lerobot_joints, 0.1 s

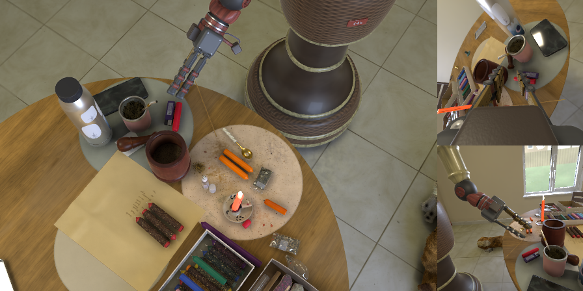R joints 62 19 49 99 -10 -37 49, 364 -562 139, 46 -63 -63, -83 -4 -56, 33. Torso joints 263. Camera 960 -534 1120, -38 5 -92, 17 99 -2
{"j1.pos": 61.8, "j2.pos": 18.7, "j3.pos": 48.5, "j4.pos": 98.6, "j5.pos": -9.9, "j6.pos": -37.4, "j7.pos": 49.3, "grip.pos": 25, "t1.pos": 263.3}

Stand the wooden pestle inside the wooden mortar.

{"j1.pos": 61.6, "j2.pos": 19.0, "j3.pos": 48.5, "j4.pos": 98.2, "j5.pos": -9.4, "j6.pos": -37.3, "j7.pos": 48.8, "grip.pos": 25, "t1.pos": 263.2}
